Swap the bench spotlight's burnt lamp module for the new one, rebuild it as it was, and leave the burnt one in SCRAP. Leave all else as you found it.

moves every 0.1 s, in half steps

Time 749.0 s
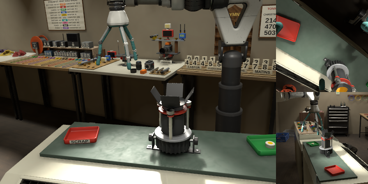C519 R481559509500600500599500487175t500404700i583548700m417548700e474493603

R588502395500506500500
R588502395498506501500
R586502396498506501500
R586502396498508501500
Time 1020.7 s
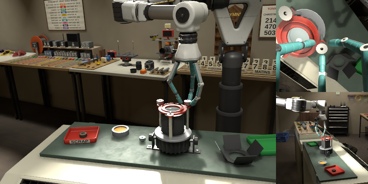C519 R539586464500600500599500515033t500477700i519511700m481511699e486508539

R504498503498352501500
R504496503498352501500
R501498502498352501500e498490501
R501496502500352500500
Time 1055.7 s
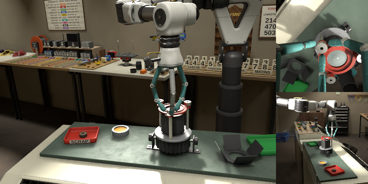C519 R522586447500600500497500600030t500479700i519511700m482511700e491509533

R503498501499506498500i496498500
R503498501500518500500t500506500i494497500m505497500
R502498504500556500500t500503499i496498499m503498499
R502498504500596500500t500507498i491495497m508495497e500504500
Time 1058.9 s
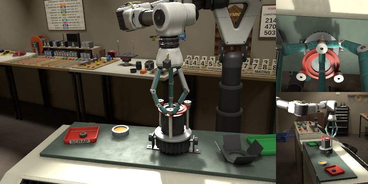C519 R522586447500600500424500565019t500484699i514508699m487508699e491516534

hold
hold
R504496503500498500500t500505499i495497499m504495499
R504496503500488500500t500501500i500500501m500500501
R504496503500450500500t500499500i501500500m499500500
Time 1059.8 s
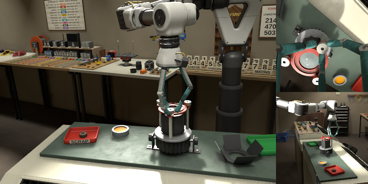C519 R522586447500600500400500499027t500480699i517510699m484510699e492515533

R502498504500354500500i501501500
R502498504500352500500t500499500i501501500m498501500
R501498502500352500500t500499500i501501500m498501500
R503496501500352500500t500499500i501501500e498490501
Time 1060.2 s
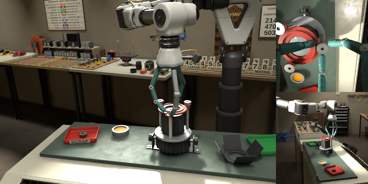C519 R522586447500600501426500433030t500478699i518511699m482511699e491514533

R504496503500352500500t500499500i501501500
R504496503500352500500
R502498504500352500500
R501498502500352500500e498492501
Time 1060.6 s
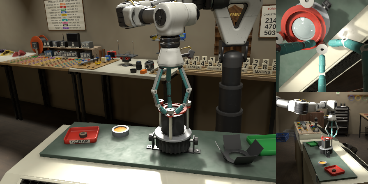C519 R522586447500600500511500401032t500478699i519512699m481511699e491513533

R501498502500352500500
R504496503500352500500
R504496503500352500500
R504498503500352500500
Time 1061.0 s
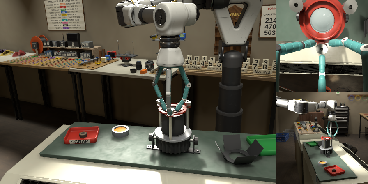C519 R522586447500600500575500433032t500478699i519512699m481511699e491511533

R501498502500352500500e498492501
R501498502500352500500
R501496502500352500500
R504496503500352500500
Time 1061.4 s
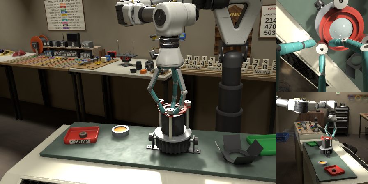C519 R522586447500600500598500521032t500478699i519512699m481511699e491510533

R504496503500352500500e500496500
R504496503500352500500
R504496503500352500500
R504498503500352500500e497492504
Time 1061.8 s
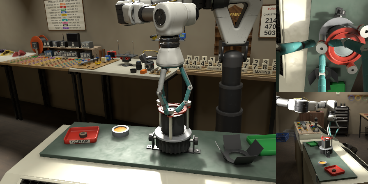C519 R522586447500600500550500587032t500478699i519512699m481511699e491510533

R502498504500360500500
R501498502500400500500
R503496501498444501500
hold
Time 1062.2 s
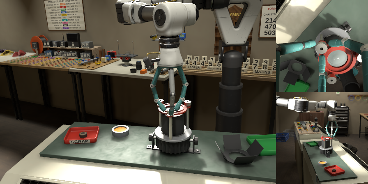C519 R522586447500600500499500600032t500478699i519512699m481511699e491509533

hold
hold
hold
Rt500504500i497498500m503498500
R502498504500502500500
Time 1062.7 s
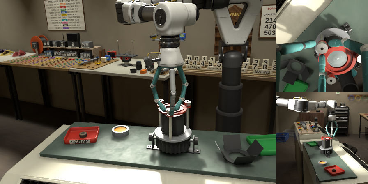C519 R522586447500600500497500600029t500480699i518511699m482511699e491509533

R502498504500506500500t500504500i497498500
R502498504500518500500t500504500i497498500m503498500
R503496501500556500500i497498500m503498500
R503496501500598500500t500499500i497498500
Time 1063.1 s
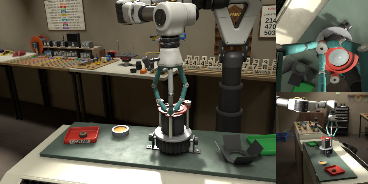C519 R522586447500600500514500599022t500483699i515509699m485509699e490509533

R503498501500628500500t500501500i499500500m500499500e502506499
R502498504500642500500t500506498i493497498m506496498
R502498504500646500500t500512496i487493495m513493495
R504498503500646500500t500511496i485492494m514491494e499504503
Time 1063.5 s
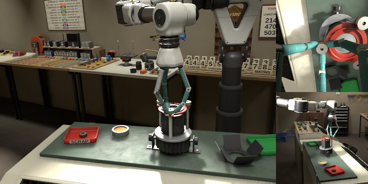C519 R522586447500600500580500560019t500485698i514507699m486509699e491510533

R504496503500646500500t500508498i488495496m511493496
R504496503500646500500i488496496
R504496503500648500500i488497496
R504496503500648500500m510492496e502506499
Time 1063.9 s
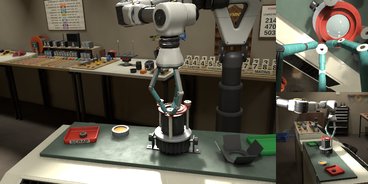C519 R522586447500600500600500492019t500484699i514507699m486509699e491511533

R504496503500648500500
R504496503500648500500
R503496501500648500500e499504503
R503496501500646500500
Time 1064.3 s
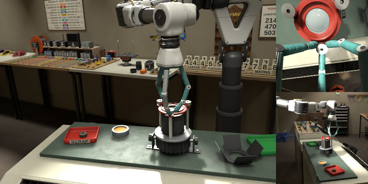C519 R522586447500600500552500415019t500484699i514507699m486508699e491512533

R501496502500646500500
R501496502500646500500
R501496502500648500500e501508502
R502496504500648500500
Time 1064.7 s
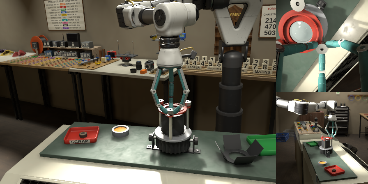C519 R522586447500600500483500402019t500484699i514507699m486508699e491513533

R502496504500648500500
R502498504500648500500e500504500
R502496504500648500500
R502496504500648500500t500509497i486496495m513492495
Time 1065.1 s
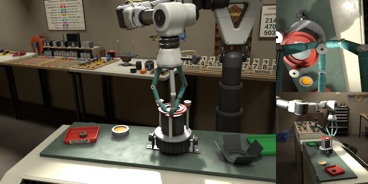C519 R522586446500600500415500447019t500485699i514507699m486508699e491514533

R502496504500646500500t500507498i487497496m511493496
R502496504501646502500t500509497i485496495m513491495e504510498
R502498504501646502500t500510497i484495495m514490495
R502496504501640502500t500512496i482494494m516489494e502504499
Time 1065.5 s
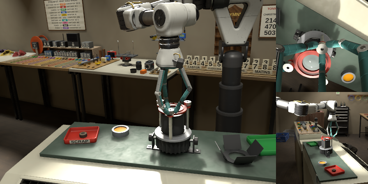C519 R522586446500600500407500537019t500485699i514507699m486508699e492515533

R503496505500602500500
Ri482495494
hold
hold
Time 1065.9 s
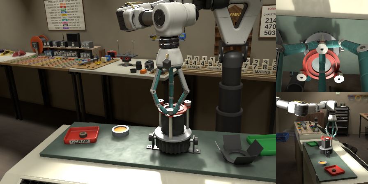C519 R522586446501600500425500566018t500485699i514507699m486508699e491516534

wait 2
Rt500506498i491497497m508495497
R503496505500488500500t500501500i500500501m500500501
R503496505500450500500t500499500i501501500m499500500
R504496503500406500500t500499500i501501500m499501500
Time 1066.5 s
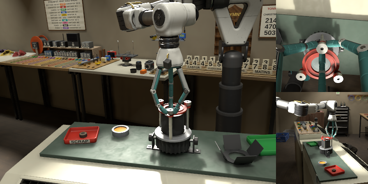C519 R522586447501600500421500561022t500483699i516508700m485509700e491516534

R504498503500372500500t500498499i501501499m498501499
R504498503498358501500t500498500i502501500m497502500e499490498
R503498501498354501500t500497500i503501500m497502500
R503496501498352501500i502501500
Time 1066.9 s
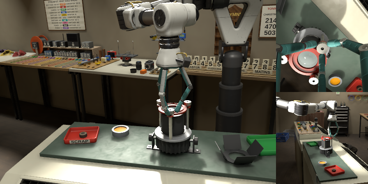C519 R522586447500600500400500490027t500480699i518510699m483510699e491514534

R502498504500352500500t500498500
R502498504500352500500i501501500m499501500e499492498
R502498504500354500500t500498500
R503496501500354500500i501501500m499500500
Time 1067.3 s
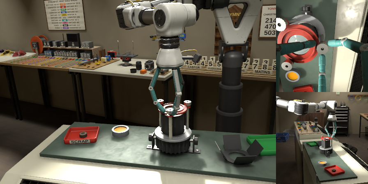C519 R522586447500600500441500420031t500478699i519510699m481511699e491513534

R504496503500354500500
R503496501500352500500e498492501
R504498503500352500500
R501496502500352500500
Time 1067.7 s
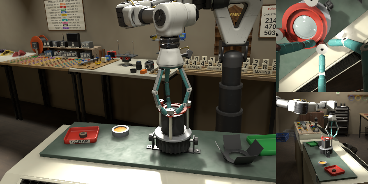C519 R522586447500600500519500402032t500477699i520511699m481511699e491512533

R504496503500352500500
R503496501500354500500e501492497
R504498503498354501500
R503498501498354501500
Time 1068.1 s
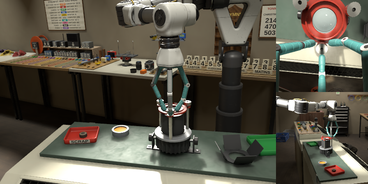C519 R522586447500600500586500448032t500477699i520511699m481511699e491511533

R502498504500352500500
R502498504500352500500e498494501
R502496504500352500500
R504496503500352500500
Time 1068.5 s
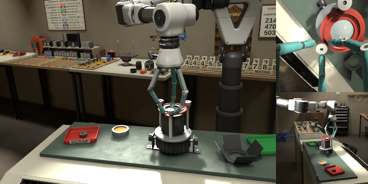C519 R522586447500600500596500529032t500477699i520511699m481511699e491510533

R503496501498352501500
R503498501498354501500e501494497
R503498501498354501500
R502496504500354500500
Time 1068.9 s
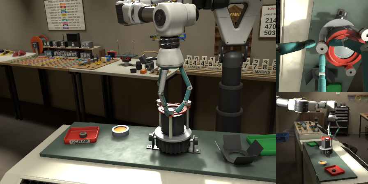C519 R522586446500600500543500590032t500477699i520511699m481511699e491509533

R502496504500352500500
R502496504500360500500e498492501
R503498501500398500500
hold
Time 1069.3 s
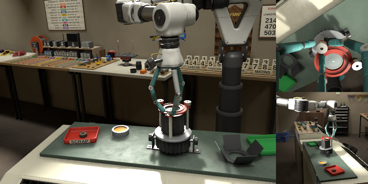C519 R522586447500600500468500595032t500477699i520511699m481511699e490508533

hold
hold
hold
hold
Rt500504500i496498500m504498500
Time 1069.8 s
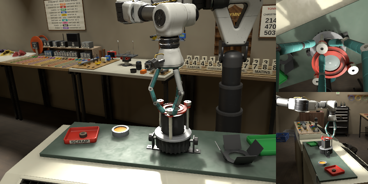C519 R522586447500600500460500591032t500477699i520511699m481511699e491508533

Rt500509500
R502496504500506500500t500503500
R502496504500518500500t500504500i496498500m503498500
R502496504500556500500t500498500m503498500
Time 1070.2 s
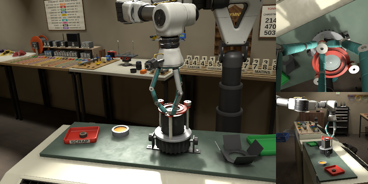C519 R522586447500600500465500594022t500482699i515509699m485509699e491508533

R504498503500596500500i496498500m503498500
R504498503500628500500t500505498i494497498m505497498
R504498503500640500500t500511497i488494496m511493496
R503496501498644501500t500508498i491496496m508495497e500504500
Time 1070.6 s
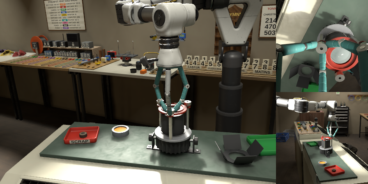C519 R522586447501600500532500595019t500483699i514507699m488509699e490510533

R503496501501646502500t500508498i490495496m508493497
R503496501501646502500i489494495m508492496
R503496501500646500500t500508498i488494496m509491496
R501496502500646500500e500502500
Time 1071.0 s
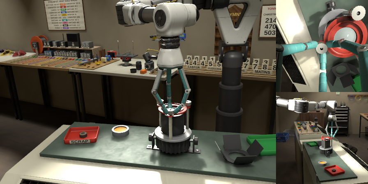C519 R522586447500600500587500550019t500483699i514507699m488509699e491510533

R502496504500646500500t500509497m509491496
R502496504500648500500i488493495
R502496504500648500500t500510497m510490495
R502496504500646500500i487493495
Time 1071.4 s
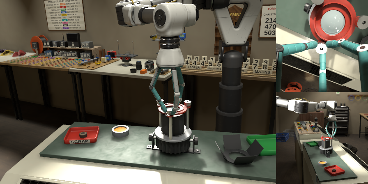C519 R522586446500600500592500460019t500484699i514507699m488509699e491511533

R502496504500646500500m511490495e500502500
R502496504500646500500t500511497i486492495m512489495
R502496504500646500500t500512496i485490494m514488494
R502496504500646500500
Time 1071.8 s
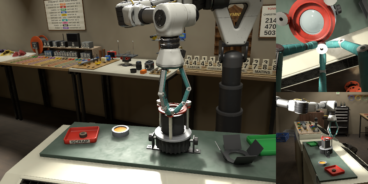C519 R522586446500600500533500406018t500484698i513508699m488509699e491512534

R502496504500646500500
R502496504500648500500e502506499
R502496504500648500500
R505496504500646500500
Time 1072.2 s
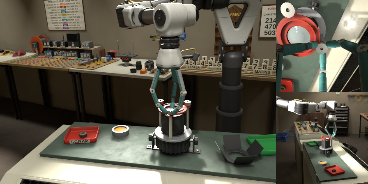C519 R522586446500600500461500408018t500484698i514507699m488509699e491513533

R505496504500646500500
R505496504500646500500e502506499
R504496503500646500500
R504496503500646500500m512487494
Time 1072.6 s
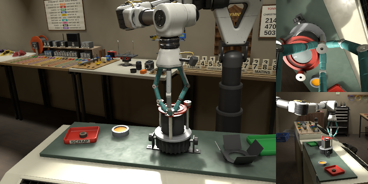C519 R522586447500600500406500466018t500484698i514507699m489509699e491514533

R504496503500646500500
R504496503500646500500e501508502
R504496503500640500500
R504496503500600500500
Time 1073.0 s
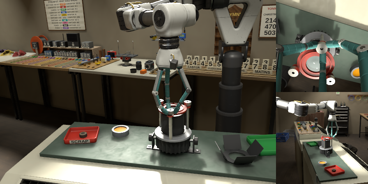C519 R522586447500600500415500553018t500484698i514507699m488509699e492516533

R504496503500556500500
hold
hold
hold
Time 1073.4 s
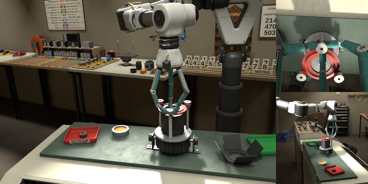C519 R522586447500600500425500566018t500484698i514507699m488509699e492516534

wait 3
R505494502
hold
hold
R505494502498498501500t500506498i492495497m506493497
R505494502498490501500t500499500i500499500m500499500
R505494502498450501500i501500500m499500500
R504496503500406500500t500498500i501500500m499500500e499492498
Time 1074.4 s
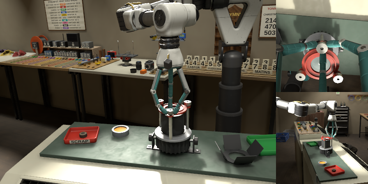C519 R522586447500600500420500560022t500483699i515509700m487510699e492516534

R504496503500372500500t500498500i501500500m498501500
R502498504500358500500t500497500i501500499
R501496502500354500500i502501499m498502499
R501498502500354500500t500499500e499490498
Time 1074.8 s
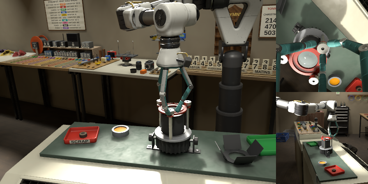C519 R523586447500600500401500489027t500480699i517509699m485511699e491515533

R501498502500352500500
R503498501500352500500t500499501i501501501m497500501
R502496504500352500500t500498501i501501501
R502496504500352500500m497500501e498494501
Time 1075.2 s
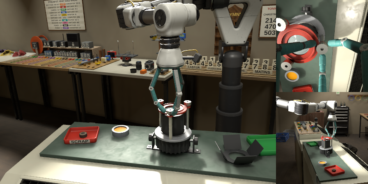C519 R522586447500600500441500419031t500478699i519511699m482512699e491514533

R502496504500352500500i501501500
R504498503500352500500t500499500
R504498503500352500500e499492498
R503498501500352500500
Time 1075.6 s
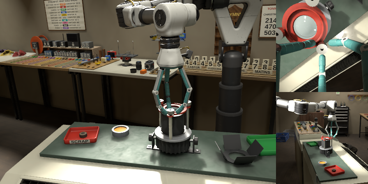C519 R522586447500600500511500401033t500477700i520511699m481512699e491513533

R501496502500352500500
R501496502500352500500
R502496504500352500500e498492501
R504498503500352500500
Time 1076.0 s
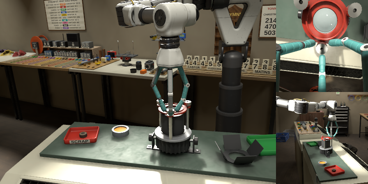C519 R522586447500600500581500442033t500477700i520512699m481512699e491511533

R504496503500352500500
R504498503500352500500
R503496501498352501500e498492501
R503496501498352501500
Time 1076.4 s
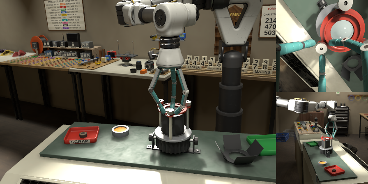C519 R522586447500600500595500531033t500477700i520512699m481512699e491511533

R501496502500352500500
R502498504500352500500
R504498503500352500500e501496497
R504498503500360500500
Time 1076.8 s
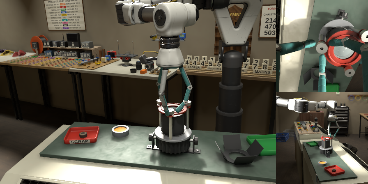C519 R522586447500600500540500592033t500477700i520512699m481512699e491510533

R504496503500400500500
R503496501500444500500
hold
hold
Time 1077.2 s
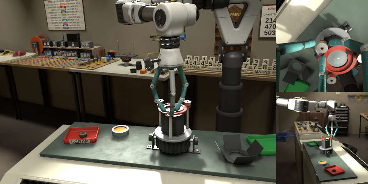C519 R522586447500600500498500600033t500477700i520512699m481512699e491509533

hold
hold
Rt500505500i496498500m504497500
R502498504500502500500
R502498504500506500500t500505500i496498500
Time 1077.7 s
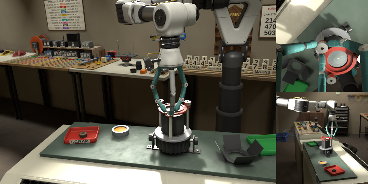C519 R522586447500600500497500600025t500482700i517510699m484509699e491509533

R502498504500518500500t500505500i496497500m504498500
R504496503498556501500i496497500m504498500
R504496503498598501500t500503499i496498499m503498499e497500504
R502498504500628500500t500508497i490495496m509494496
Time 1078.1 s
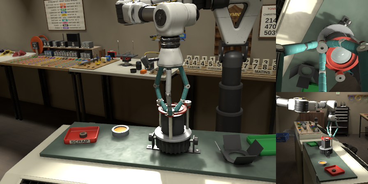C519 R523586447500600500531500595021t500483700i515508700m486509699e491509533

R502498504500642500500t500513495i483492493m514490494
R501498502500646500500t500514495i483492493m515490494
R502496504500646500500
R502496504500646500500e503504496
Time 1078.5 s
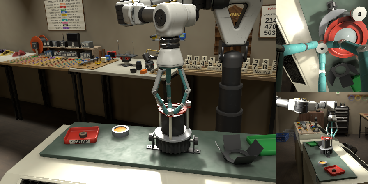C519 R522586446500600500591500542019t500484699i513508699m487508699e491510533

R504496503500648500500i485491494
R504496503500648500500
R505496504500648500500
R505496504500646500500e500502500
